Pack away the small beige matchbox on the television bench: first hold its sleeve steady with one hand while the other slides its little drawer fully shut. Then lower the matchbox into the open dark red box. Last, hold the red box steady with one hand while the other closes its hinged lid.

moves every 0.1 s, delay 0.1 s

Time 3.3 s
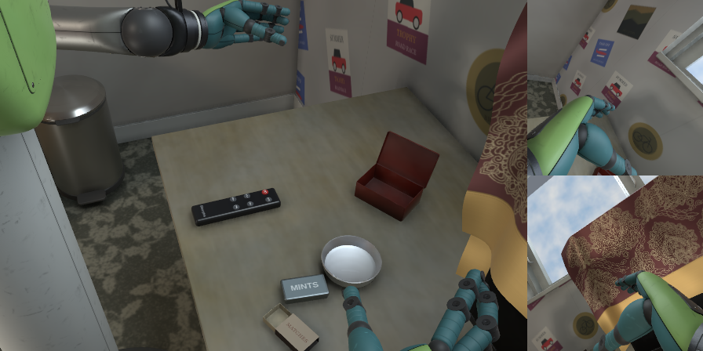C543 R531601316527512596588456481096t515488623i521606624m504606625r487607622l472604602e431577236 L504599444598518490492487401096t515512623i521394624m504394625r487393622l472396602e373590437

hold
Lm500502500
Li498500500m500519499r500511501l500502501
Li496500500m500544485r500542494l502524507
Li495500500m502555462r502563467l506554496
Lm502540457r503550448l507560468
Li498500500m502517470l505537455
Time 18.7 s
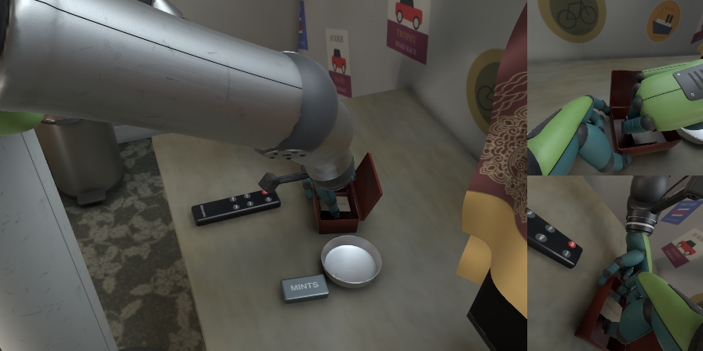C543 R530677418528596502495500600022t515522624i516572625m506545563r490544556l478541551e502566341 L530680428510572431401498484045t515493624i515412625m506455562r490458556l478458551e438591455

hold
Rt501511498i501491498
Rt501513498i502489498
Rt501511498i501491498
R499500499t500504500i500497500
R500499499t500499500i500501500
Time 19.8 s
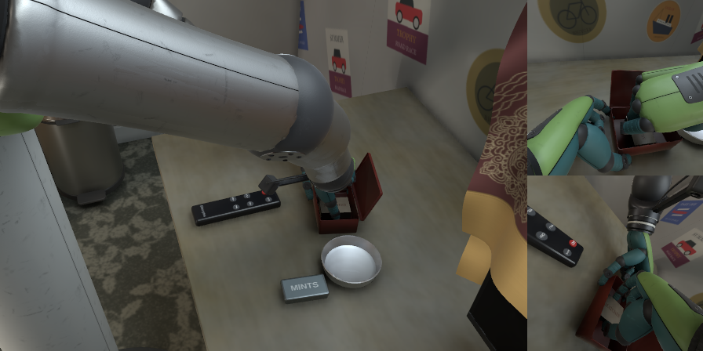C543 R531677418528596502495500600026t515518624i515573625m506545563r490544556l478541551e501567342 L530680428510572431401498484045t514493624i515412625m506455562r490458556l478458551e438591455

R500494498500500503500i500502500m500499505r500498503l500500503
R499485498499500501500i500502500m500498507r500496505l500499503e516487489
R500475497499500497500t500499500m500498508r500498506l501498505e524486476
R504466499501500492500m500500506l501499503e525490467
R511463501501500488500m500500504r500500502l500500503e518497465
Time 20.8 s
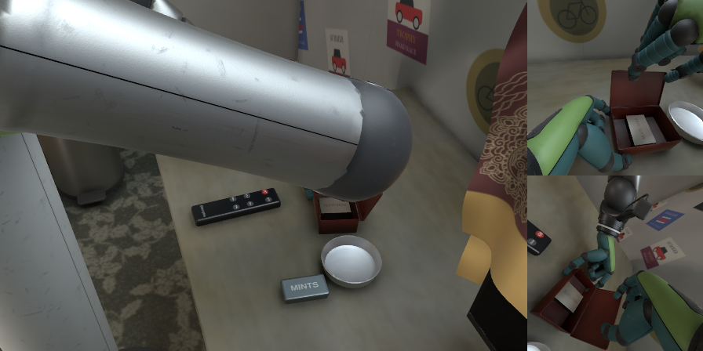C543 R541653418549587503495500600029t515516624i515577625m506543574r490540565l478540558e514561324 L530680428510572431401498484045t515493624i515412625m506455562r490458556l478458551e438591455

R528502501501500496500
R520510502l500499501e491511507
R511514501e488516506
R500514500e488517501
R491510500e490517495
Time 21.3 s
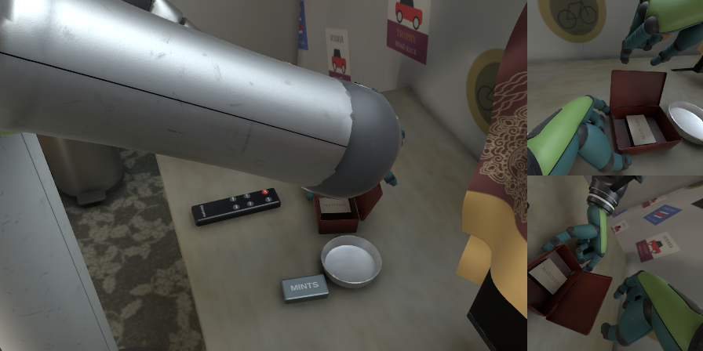C543 R553655418554584503495500600029t515516624i515577625m506543574r490540566l479539560e511564326 L530680428510572431401498484045t515493624i515412625m506455562r490458556l478458551e438591455

R484504499e493516488
R480498498e496512485
R475498498500500499500e495512484
R470501498500500497500
R468506498500500496500i500500501
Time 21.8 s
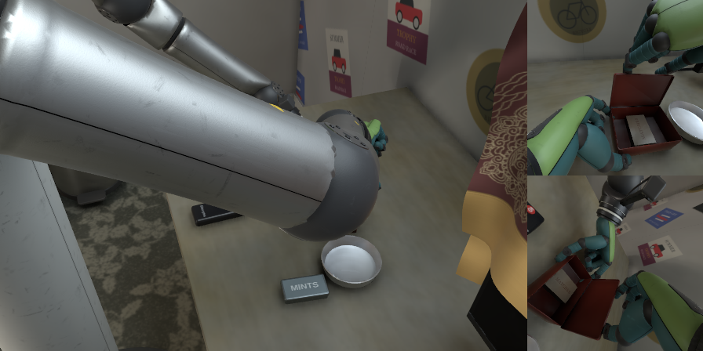C543 R544656417555583503495500600029t514516624i515578625m506543574r490540566l478539560e508571321 L530680428510572431401498484045t514493624i515412625m506455562r490458556l478458551e438591455

R469511498500500496500
R472516499500500496500
R474520499500500496500
R481521499500500496500
R487521499500500496500
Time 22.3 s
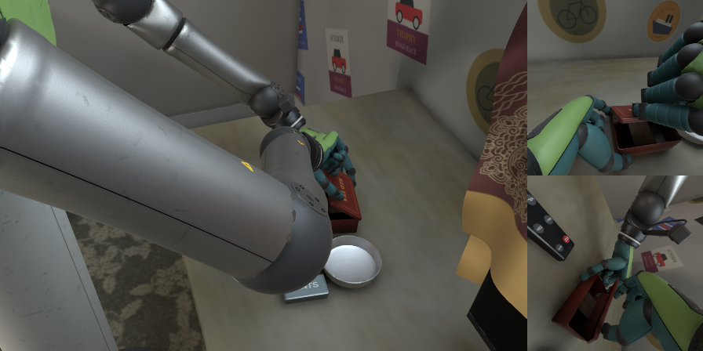C543 R529663417561579503495500600030t515516624i515578626m506543574r490540566l478539560e498582317 L530680428510572431401498484045t514493624i515412625m506455562r490458556l478458551e438591455

R492518500
R496513500501500498500e491506505
R499507500e496502503
hold
R500502499i501500499
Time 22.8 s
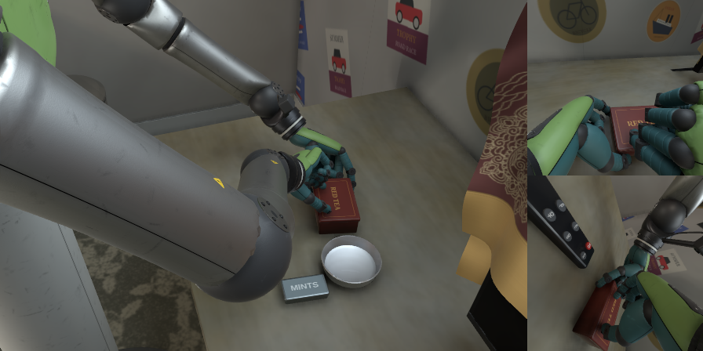C543 R525670417565576504495500600030t514516624i514577626m506543574r490540566l478539560e491587319 L530680428510572431401498484045t514493624i515412625m506455562r490458556l478458551e438591455

hold
R499500499t502499500i501503499
R496491499502503500500t502492500i501509500
R493481497506506500500t502484500i501516500 L500499500
R493473488510508499500t500486500i500513500 L501492500500497500500
R495470477512510498500i499507500 L504486500500494500500
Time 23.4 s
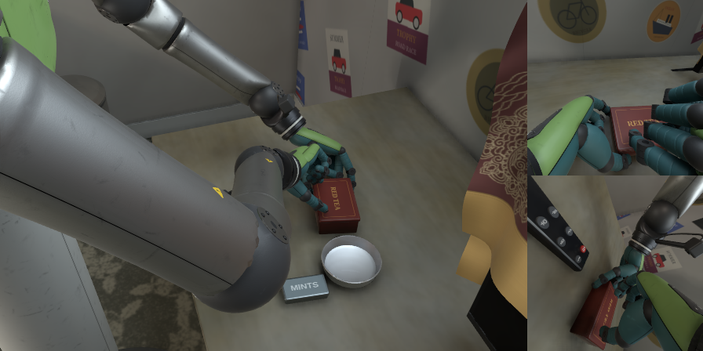C543 R523666416565576504499496600042t516508624i516587625m506543574r490540566l478539560e491589316 L530680428510572431401498484045t514493624i515412625m506455562r490458556l478458551e438590456

R497470468513512498500t499498500i499501500 L506489501500490500500
R498472463513512498500e489507453 L508496501499486500500
R499474461513511498500e488504454 L509500500499483500500
R500475463513511498500e486503458 L511500499500482500500
R500480470510509498500e487502468 L510500500500483500500
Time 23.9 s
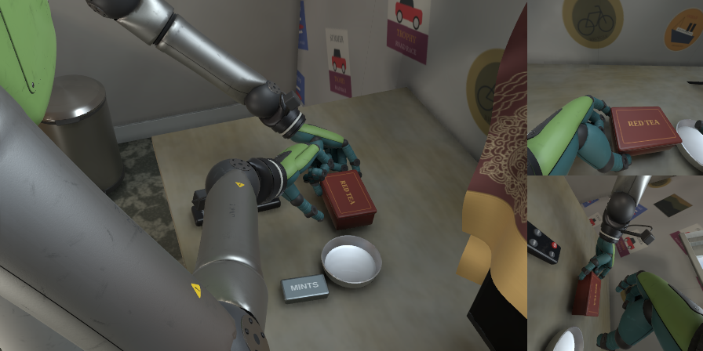C543 R521652402568573508516475595053t515500624i515593625m506543574r490540566l478539560e486593292 L533676429521572434406497467045t514493624i515412625m506455562r490458556l478458551e433590458

R500487479507506499500e491501479 L510500500500483500500
R500494489 L510500500500483500500
R501498496501502499500 L511500499500483500500
L511500499500483500500
R500500500500500500500 L510500499501483500500
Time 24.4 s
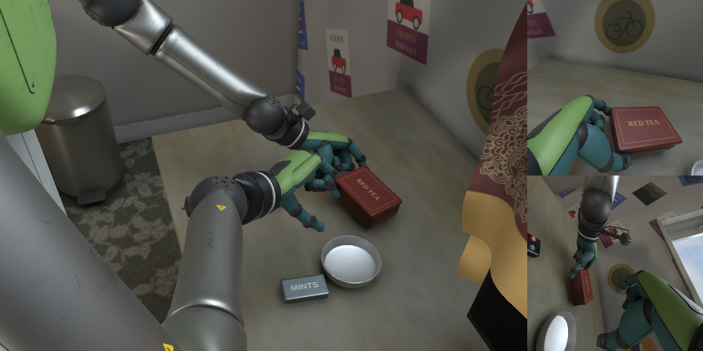C543 R521645390570571510526461588053t515500624i515593625m506543574r490540566l478539560e482593282 L540676429543572445423497436045t514493624i515412625m506455562r490458556l478458551e433592455

L509502500501484500500
L508504499500486500500
L505509500500491500500
L502512500500496500500
L500509500
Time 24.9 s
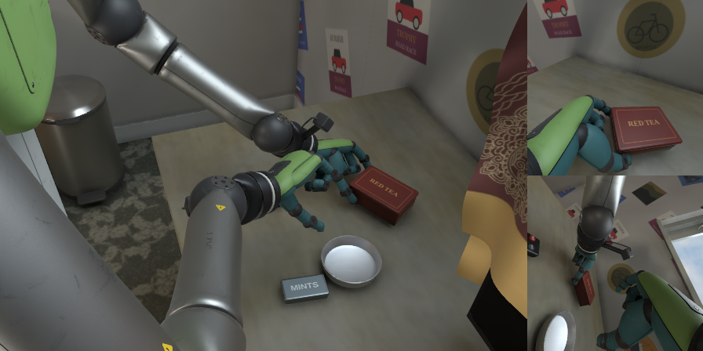C543 R521645390570571510526461588053t515500624i515593625m506543574r490540566l478539560e482593282 L546678429556572458442497418045t514493624i515412625m506455562r490458556l478458551e436596446

L500503499
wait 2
Lt501488500i500512500
L500500500t500501500i499500500
Li500499500
Lt500501500i500498500
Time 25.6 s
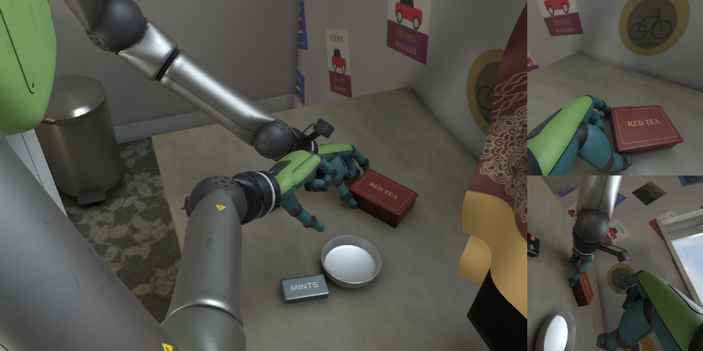C543 R521645390570571510526461588053t515500624i515593625m506543574r490540566l478539560e482593282 L546680429556572459443497418046t515494625i515411625m506455562r490458556l478458551e436597443

Lt500501500i500498500
Lt500502500i500498500
Lt500508500i500492500m500501504r500500503l500501502
L499499501t501512500i500487499m500502507r500501504l501503503
L493497506t501509500m500501508r500503504l501502505
L486493512501501500500i500498500m500500507r500501505l500501503
L481483516503506497500m500500505l500500502
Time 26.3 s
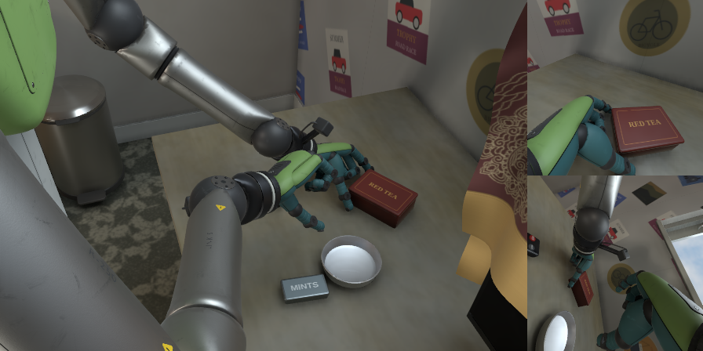C543 R521645390570571510526461588053t515500624i515593625m506543574r490540566l478539560e482593282 L545679429556572459443497418064t515507625i515398625m506456568r490459559l479461554e435597445

L479472517505511495500r500500504l500500502
L478466517507514493500i500501500r500500502
L479463517508515492500i500501500r500500502l501500502
L479461517508516492500e465482527
L479462516507516493500r500500501l500500501e465484520
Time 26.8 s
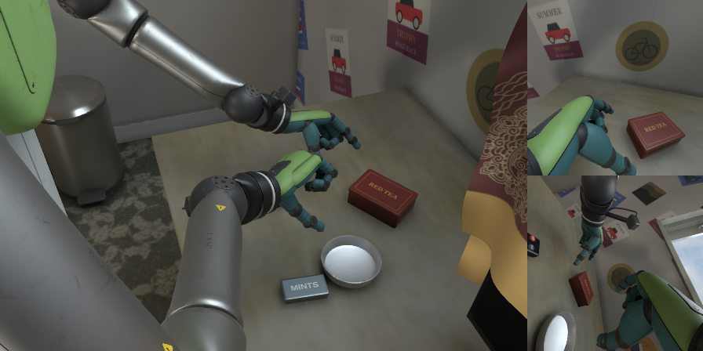C543 R521645390570571510526461588053t515500624i515593625m506543574r490540566l478539560e482593282 L533665439555571456429511430065t515508624i515399625m506457574r490460565l478461558e420590462

L483469513505513494500l500500501
L488478509504509495500
L494488505
hold
L501499500500501500500
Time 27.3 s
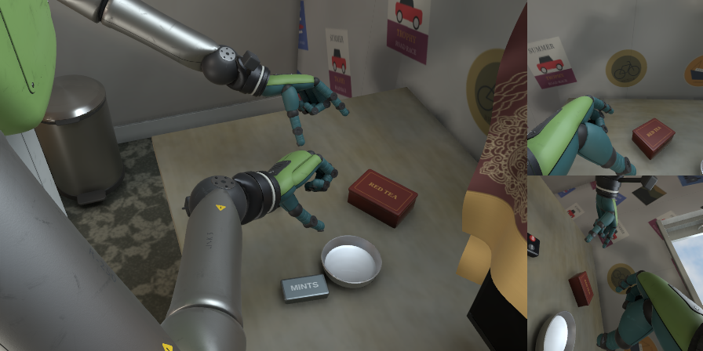C543 R521645390570571510526461588053t515500624i515593625m506543574r490540566l478539560e482593282 L525651445552571452419524447065t515508624i515399625m506457574r490460566l479461559e406585468

hold
hold
hold
hold
hold
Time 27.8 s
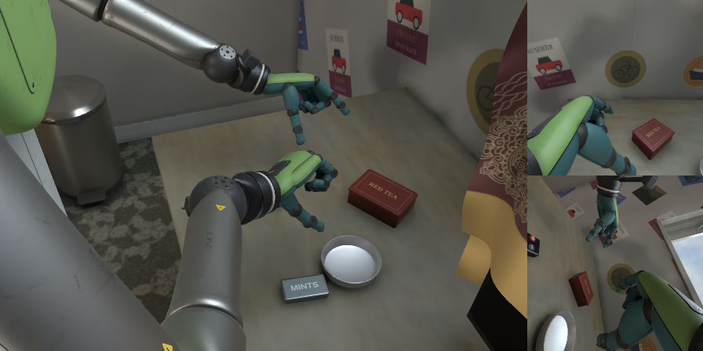C543 R521645390570571510526461588053t515500624i515593625m506543574r490540566l478539560e482593282 L525651445552571452418524448065t515508624i515399625m506457574r490460566l479461560e406584468

hold
hold
hold
hold
hold
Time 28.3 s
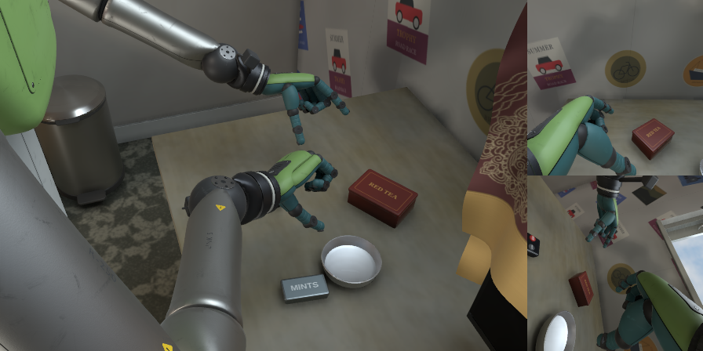C543 R521645390570571510526461588053t515500624i515593625m506543574r490540566l478539560e482593282 L525651445552571452418524448065t515508624i515399625m506457574r490460566l479461560e406584468

done
